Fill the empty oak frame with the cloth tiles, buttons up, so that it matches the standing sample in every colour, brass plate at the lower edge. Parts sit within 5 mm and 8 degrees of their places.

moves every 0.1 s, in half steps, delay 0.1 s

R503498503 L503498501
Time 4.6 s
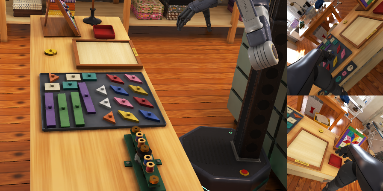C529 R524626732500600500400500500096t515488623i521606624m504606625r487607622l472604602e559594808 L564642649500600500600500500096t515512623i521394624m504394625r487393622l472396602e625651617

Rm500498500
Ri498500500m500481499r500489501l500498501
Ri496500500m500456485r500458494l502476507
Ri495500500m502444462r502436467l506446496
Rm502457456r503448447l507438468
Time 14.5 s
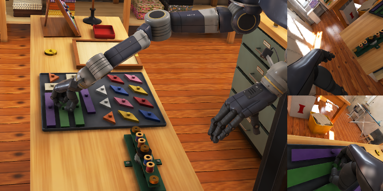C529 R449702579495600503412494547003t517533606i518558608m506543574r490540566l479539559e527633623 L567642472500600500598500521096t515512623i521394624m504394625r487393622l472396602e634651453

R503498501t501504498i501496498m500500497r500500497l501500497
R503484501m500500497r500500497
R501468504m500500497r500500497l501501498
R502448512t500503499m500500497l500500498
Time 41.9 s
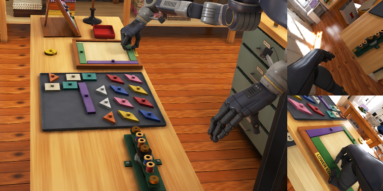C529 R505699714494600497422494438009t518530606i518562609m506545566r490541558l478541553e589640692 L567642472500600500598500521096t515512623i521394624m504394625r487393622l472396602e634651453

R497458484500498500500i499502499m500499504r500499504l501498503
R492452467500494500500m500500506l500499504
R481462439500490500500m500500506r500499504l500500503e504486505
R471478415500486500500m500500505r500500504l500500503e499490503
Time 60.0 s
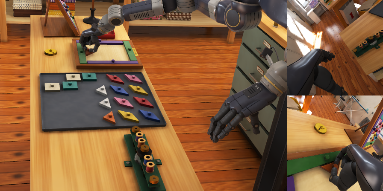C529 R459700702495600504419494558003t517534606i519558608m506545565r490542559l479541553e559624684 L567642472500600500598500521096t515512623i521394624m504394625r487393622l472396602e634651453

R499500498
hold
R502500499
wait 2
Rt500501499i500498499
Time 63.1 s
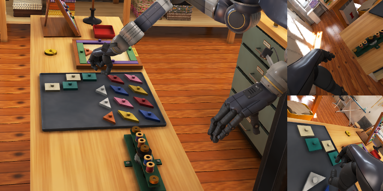C529 R477689627495600504424493564010t517529606i518564608m507544574r490540566l479539560e542612669 L567642472500600500598500521096t515512623i521394624m504394625r487393622l472396602e634651453

R525498400499502498500e455514430
R525500402500502500500e459510425
R525500402500502500500e462514422
R525498402500504500500e467516416
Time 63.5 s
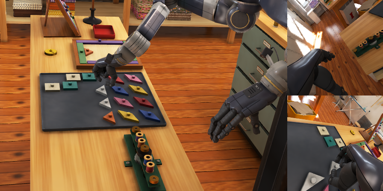C529 R482689605495600504425494565010t517529606i518564608m507544574r490540566l479539560e532614654 L567642472500600500598500521096t515512623i521394624m504394625r487393622l472396602e634651453

R525498402e471514415
R526504404500502500500e478518412
R521508416500502500500e485518421
R519520433500502500500e492522435
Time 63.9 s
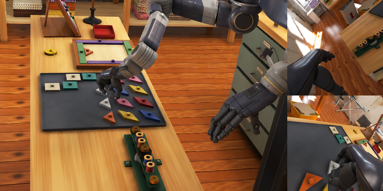C529 R488689583495600505426493567010t517529606i518564608m507544574r490540566l479539560e526618635 L567642472500600500598500521096t515512623i521394624m504394625r487393622l472396602e634651453

R513528456497502499500e496524455
R506532479498502501500e499518471
R503526495e500516487
hold
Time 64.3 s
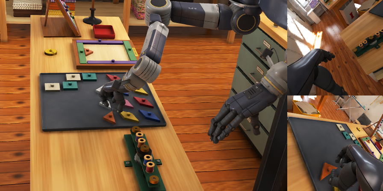C529 R490695572496600504427494568010t517529606i518564608m507544574r490540566l479539560e525622624 L567642472500600500598500521096t515512623i521394624m504394625r487393622l472396602e634651452

hold
hold
hold
hold
hold
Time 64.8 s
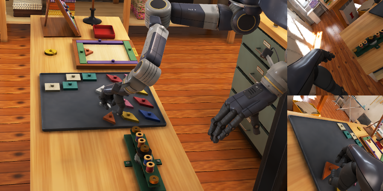C529 R490696571495600504427494568010t517529606i518564608m507544574r490540566l479539560e525623624 L567642472500600500598500521096t515512623i521394624m504394625r487393622l472396602e634651452

R501500504
hold
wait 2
R503514503
R503526503
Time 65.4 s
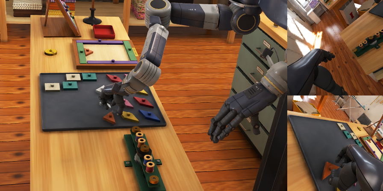C529 R490697572495600504427494568010t517529606i518564608m507544574r490540566l479539560e525623624 L567642472500600500598500521096t515512623i521394624m504394625r487393622l472396602e634651452

R503526503
R501518504
hold
R501502502
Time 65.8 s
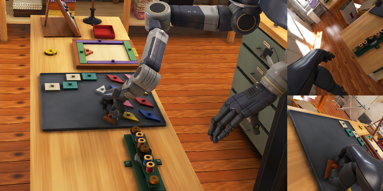C529 R490702572495600504427494568010t517529606i518564608m507544574r490540566l479539560e526627624 L567642472500600500598500521096t515512623i521394624m504394625r487393622l472396602e634651452

Rt500504500i500496500
Rt500505500i500495500
hold
Ri501495500
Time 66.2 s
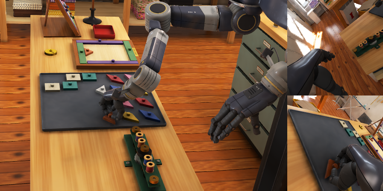C529 R490702572495600504427494568004t517533606i518560608m507544574r490540566l479539560e526627624 L567642472500600500598500521096t515512623i521394624m504394625r487393622l472396602e634651452

Rt500497501i500495500
Rt500497500i500499499
Rt500501499i500498498m500500499r500500498l500500498
Rt501503499m500500497r500500497
R503498501l500500497
R503486501t501503499i501497499m500500497r500500497
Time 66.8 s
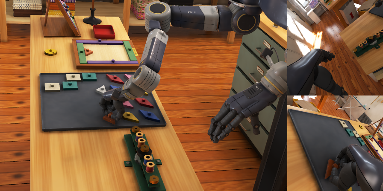C529 R490702572495600504427494568003t517533605i518558607m507544572r490540564l479539558e526627624 L567642472500600500598500521096t515512623i521394624m504394625r487393622l472396602e634651452

R501470504m500500497r500500497l501501498
R502452512t500502499m500500497l501501498e499470515
R504444526i500496499m500500497r500500497l500501498e500464525
R506454557e504470553
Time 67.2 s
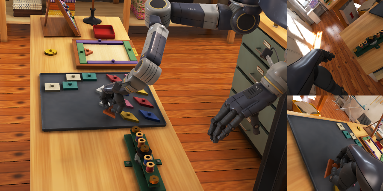C529 R490694573495600504427494568002t518534605i519558608m507544568r490540561l479540555e525623626 L567642472500600500598500521096t515512623i521394624m504394625r487393622l472396602e634651452

R507474588m500500497r499501498l500500498e511476580
R508488604499502498500e517482593
R509496608e528484594
R509498606e536482592
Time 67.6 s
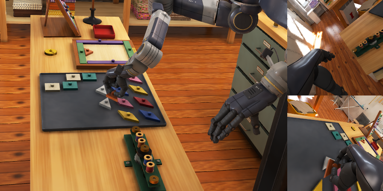C529 R492689592496600504428494569002t518534606i518558608m507544565r490541559l479540553e528618642 L567642472500600500598500521096t515512623i521394624m504394625r487393622l472396602e634651453

R509498606e543482589
R509500606e548482585 Le500500500
R509498606e556484583
R509498606e559482573
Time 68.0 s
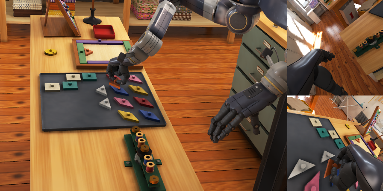C529 R493689615496600504428494569002t518534606i518558608m507544565r490541558l478540553e537614662 L567642472500600500598500521096t515512623i521394624m504394625r487393622l472396602e634651452

R511502606e564480568
R511498606e571478565
R509498606e573482557
R509498606e575482552
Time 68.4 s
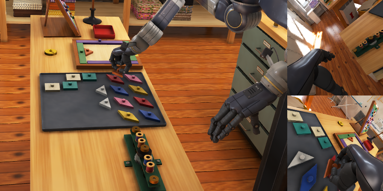C529 R495690639496600504428494569002t518534606i518558608m507544565r490541558l478540553e552609678 L567642472500600500598500521096t515512623i521394624m504394625r487393622l472396602e634651453

R509498606501502502500e572482542
R509500606e570484534
R511500606e570486530
R511498606e569486526
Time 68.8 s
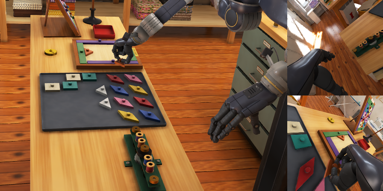C529 R497690662496600504428494570002t518534606i518558608m507544565r490541558l478540553e568605688 L567642472500600500598500521096t515512623i521394624m504394625r487393622l472396602e634651453

R511498606e560488518
R511498606e552490513
R508498604e547494510
R508498603e538496507
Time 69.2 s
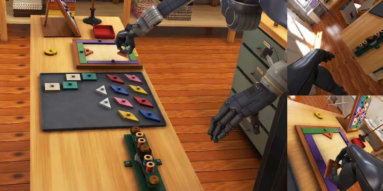C529 R498690686496600504428494569002t518534606i518558608m507544565r490541558l478540553e582602693 L567642472500600500598500521096t515512623i521394624m504394625r487393622l472396602e634651453

R510500598e531496505
R510508583
R506516565500502500500
R504522539
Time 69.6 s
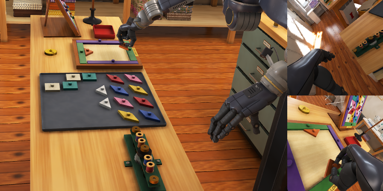C529 R500691705496600504428494570002t518534606i518558608m507544565r490541558l478540553e589602694 L567642472500600500598500521096t515512623i521394624m504394625r487393622l472396602e634651453

R503522516
R502514506
hold
hold
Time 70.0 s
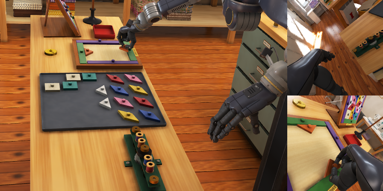C529 R500695710496600504429494570002t518534606i518558608m507544565r490541558l478540553e589606695 L567642472500600500598500521096t515512623i521394624m504394625r487393622l472396602e634651453

hold
hold
Rt499502499i501496498m500501500r500501499
R501498496
hold
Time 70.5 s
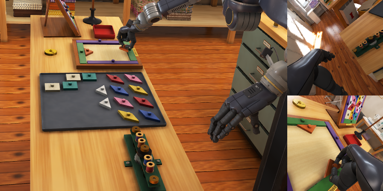C529 R500695709496600504429494570002t518534606i518558608m507544565r490541558l478540553e589606695 L567642472500600500598500521096t515512623i521394624m504394625r487393622l472396602e634651453

hold
hold
R500506500500498500500
R497512499
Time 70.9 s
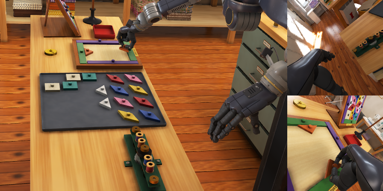C529 R500695709496600504429494570002t517534606i519558608m507545565r490542558l479540553e589606695 L567642472500600500598500521096t515512623i521394624m504394625r487393622l472396602e634651453

R499514498
R502512499e494506500
R502512499e494506500
R502510499e498508501
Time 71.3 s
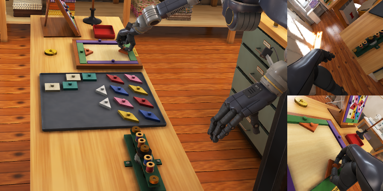C529 R499698709496600504428494569002t517534606i519558608m507545565r490542558l479540553e588608695 L567642472500600500598500521096t515512623i521394624m504394625r487393622l472396602e634651453

R504508501e498508501
R507502502e504502501
R507500502e504500501
R506500500t500501499i501497498e504500501
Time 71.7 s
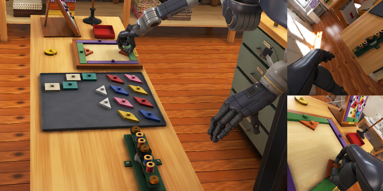C529 R500700709496600504428494570002t517534606i519558608m507545565r490542558l479540553e588609695 L567642472500600500598500521096t515512623i521394624m504394625r487393622l472396602e634651453

Rt500501500i500499500e500500500
R504500499500498500500t500499500i500501500
Rt500497500i500502500
Rt500497501i500502500
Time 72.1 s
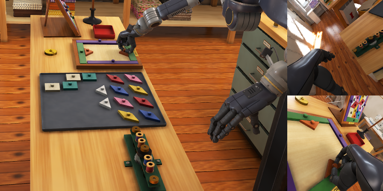C529 R500700709496600504428494569004t517533606i519559608m507545565r490542558l479540553e589609695 L567642472500600500598500521096t515512623i521394624m504394625r487393622l472396602e634651453

Rt500498500
R500496500t500498500i499503500
R500488500t500498500
R501474497501502502500i499503500m500500501r500500501l500500501
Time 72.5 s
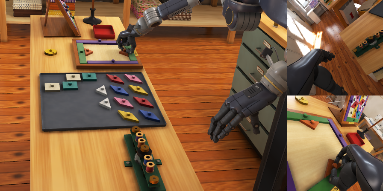C529 R500700709496600504428494569008t517531606i518562608m507545565r490542558l479540553e589609695 L567642472500600500598500521096t515512623i521394624m504394625r487393622l472396602e634651453

R500458485500508500500m500499505r500499504l500500502
R497450470500514500500m500500506e489466493
R487458441500520500500m500500506r500500504e467474489
R483476413500524500500m500500504r500501503l500500502e448490487
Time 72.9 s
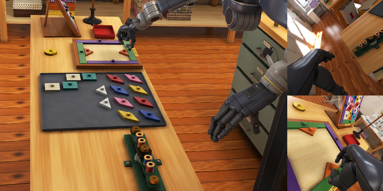C529 R499691704496600505433494574009t517530606i517564608m507544570r490541561l478540555e588604694 L567642472500600500598500521096t515512623i521394624m504394625r487393622l472396602e634651453

R480490397500526500500m500499503r500500502e429504483
R479498395502528499500r500500502e419512477
R479500395499528498500l500500502e410516468
R479500395499526498500r500500502e408518460
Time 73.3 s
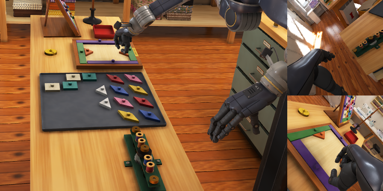C529 R495689682496600506450493586009t517530606i517564608m507543574r490541564l478540557e575604691 L567642472500600500598500521096t515512623i521394624m504394625r487393622l472396602e634651453

R479498395500526500500e407522452
R479500395500526500500r500499501l501500501e411526446
R479500395500526500500e412528436
R479498395500526500500l501499501e416526426
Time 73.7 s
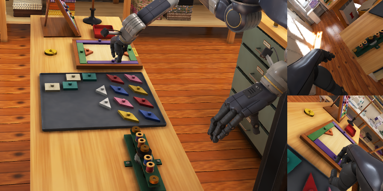C529 R490689659498600506468494595009t517530606i517564608m507543574r490541566l478540558e555608681 L567642472500600500598500521096t515512623i521394624m504394625r487393622l472396602e634651453

R479498395499526498500e422528420
R480500397499526498500e431526417
R480500397500528500500e437526409
R481504401500528500500e446528408
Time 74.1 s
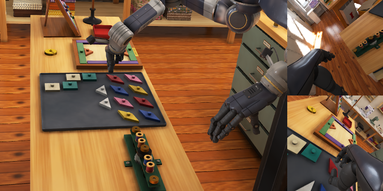C529 R485689636500600506488494599009t517530606i517564608m507543574r490540566l479539559e538614664 L567642472500600500598500521096t515512623i521394624m504394625r487393622l472396602e634651453

R484514417500526500500e460532414
R488524437500524500500e472534427
R492530463498520501500e483526447
R498530486499514503500e493520471
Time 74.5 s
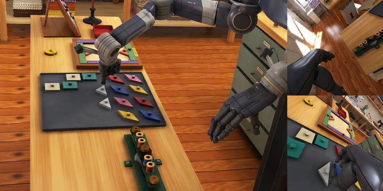C529 R482693619501600506508493599009t517530606i517564608m507543574r490540566l479539559e529621645 L567642472500600500598500521096t515512623i521394624m504394625r487393622l472396602e634651452

R501520497e495516485
R503506501500502500500
hold
R501498502
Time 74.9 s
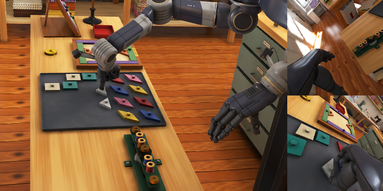C529 R482697618501600506513494599009t517530606i517564608m507543574r490540566l479539559e528624641 L567642472500600500598500521096t515512623i521394624m504394625r487393622l472396602e634651453

R501502502
R501512504
R499524504
R499524503
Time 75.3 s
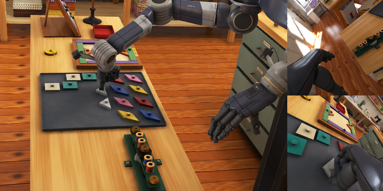C529 R481699618501600506513494599009t517530606i517564608m507543574r490540566l479539559e528625641 L567642472500600500598500521096t515512623i521394624m504394625r487393622l472396602e634651453

R501518502
R503510501
hold
hold
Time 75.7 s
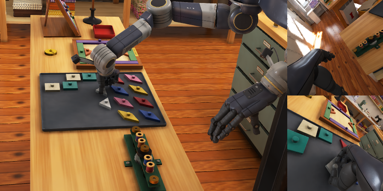C529 R481702618501600506513494599009t517530606i517564608m507543574r490540566l479539559e528627640 L567642472500600500598500521096t515512623i521394624m504394625r487393622l472396602e634651453

Rt500504501i501495500
hold
Ri501494500
Rt500502500i500494499
Rt500497500i500499499
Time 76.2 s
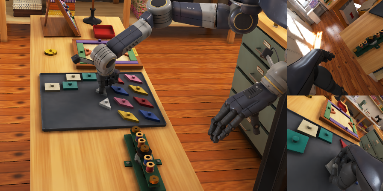C529 R481702618501600506513494599003t517533606i518560608m507543574r490540566l479539559e528627640 L567642472500600500598500521096t515512623i521394624m504394625r487393622l472396602e634651453

Rt500500499i500498498m500500499r500500499l500500499
R503498501t501501499i501498498m500500497r500500497l500500497
R503486501t501503499i501497499
R501472504t500503499m500500497r500500497
R501456508500496500500i500496499m500500497r500500497l501501498
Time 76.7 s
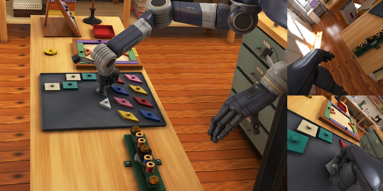C529 R481701618501600506513494599003t518533606i519558607m507543571r490540564l479539557e528626640 L567642472500600500598500521096t515512623i521394624m504394625r487393622l472396602e634651453

R502448518500488500500m500500497l501501498e503464524
R500454546500478500500t500503499m500500497r500500497l501501498e513458548
R498468572500470500500m500500497r500501498l500501498e527464571
R496484587500466500500e535470577
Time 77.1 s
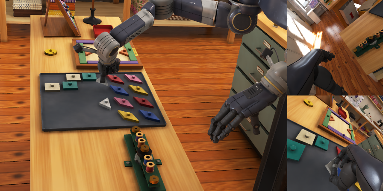C529 R481691623500600507503493600002t518534606i518558608m507543568r490540561l479540555e530619647 L567642472500600500598500521096t515512623i521394624m504394625r487393622l472396602e634651452

R498496593500466500500e545474580
R498500593500466500500m500501499r500501499e550476577
R496500594500466500500e552478570
R498498591500466500500e557484568
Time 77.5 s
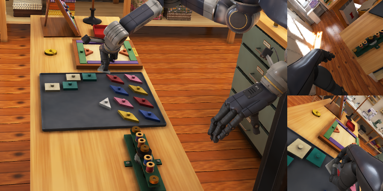C529 R480689643499600506478494597002t518534606i518558608m507543566r490541559l479541553e539613665 L567642472500600500598500521096t515512623i521394624m504394625r487393622l472396602e634651453

R498498593500464500500e562482564
R498500593498464501500e562484556
R498498593498466501500e562488549
R496498594501466502500e563494545
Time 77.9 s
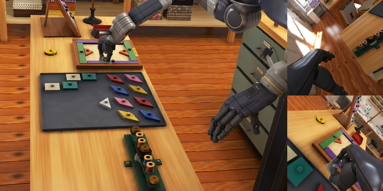C529 R479690663498600505452494588002t518534606i518558608m507544565r490542559l479541553e552609679 L567642472500600500598500521096t515512623i521394624m504394625r487393622l472396602e634651453

R496498592501466502500e563498541
R498498591501466502500e559498534
R498500593500466500500e553502527
R498500593498466501500e547508523
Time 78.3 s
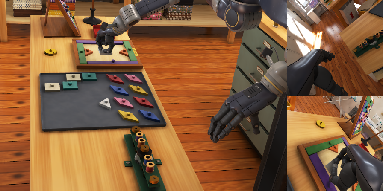C529 R477689683496600505431494572002t518534606i518558608m507544565r490542559l479541553e566608688 L567642472500600500598500521096t515512623i521394624m504394625r487393622l472396602e634651453

R498500591498466501500e542512518
R496498587501466502500e530518514
R498496585501466502500
R498498580501468502500
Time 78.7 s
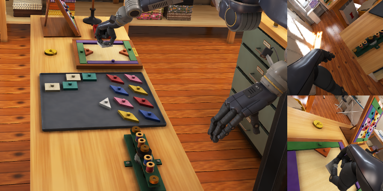C529 R476690703495600503415495552002t518534606i518558608m507544565r490542559l479541553e574610692 L567642472500600500598500521096t515512623i521394624m504394625r487393622l472396602e634651453

R497500576501468502500
R499504568502466499500
R499512557502466499500
R500520538503470501500
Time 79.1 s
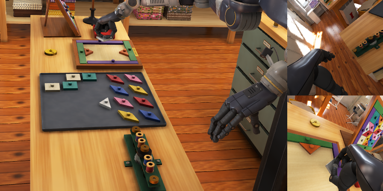C529 R475690720495600501405495531002t518534606i518558608m507544565r490542559l479541553e577623693 L567642472500600500598500521096t515512623i521394624m504394625r487393622l472396602e634651453

R502524518503478501500
R502518506
R503506501
hold
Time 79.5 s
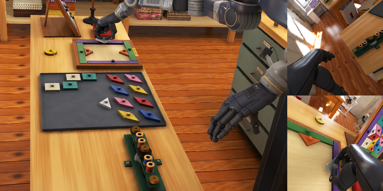C529 R475695726494600501401494515002t518534606i518558608m507544565r490542559l479541553e572632690 L567642472500600500598500521096t515512623i521394624m504394625r487393622l472396602e634651453

hold
R503504495500496500500
R503510491501494502500
R502512493501496502500
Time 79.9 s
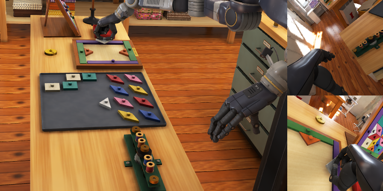C529 R475695726494600501401494514002t518534606i518558608m507544565r490542559l479541553e572632690 L567642472500600500598500521096t515512623i521394624m504394625r487393622l472396602e634651453

R501512497500498500500
R502512499
R502512499
R503506501
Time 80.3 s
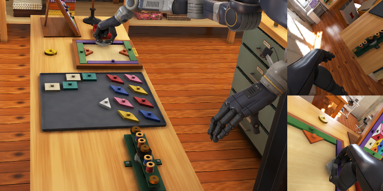C529 R475699725494600501401494512002t518534606i518558608m507544565r490542559l479541553e572634689 L567642472500600500598500521096t515512623i521394624m504394625r487393622l472396602e634651453

R501502504
R501500504
R501500502t500502499i501497499
Rt500501500i500499500
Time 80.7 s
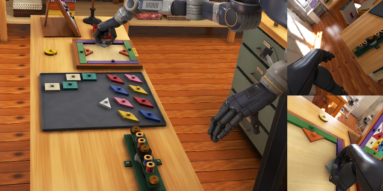C529 R475700725494600501401494512002t518534606i518558608m507544565r490542559l479541553e571635688 L567642472500600500598500521096t515512623i521394624m504394625r487393622l472396602e634651453

Rt500499500i500501500
Rt500497500i499502499
Rt500497501i500503500
Rt500498500i500502500
